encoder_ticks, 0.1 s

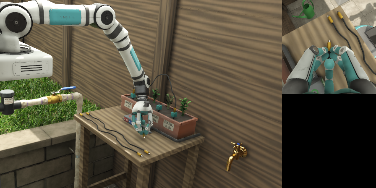R joints 4 78 67 -36 56 -73, 604 -158 841, -28 -47 -84, -17 88 -44, 16, tips 0 -18 148, 17 -5 148, 8 4 143, 13 -17 93, -5 -6 143. Torso joints 865. Camera -270 -1042 1432, 65 69 -31, 75 -66 10
2090,2940,2815,1637,2689,1217,16,0,-18,148,17,-5,148,8,4,143,13,-17,93,-5,-6,143,865

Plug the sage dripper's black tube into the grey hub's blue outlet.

2090,2940,2815,1637,2689,1217,16,0,-17,147,11,-4,145,-7,-10,128,13,-17,94,12,4,128,865
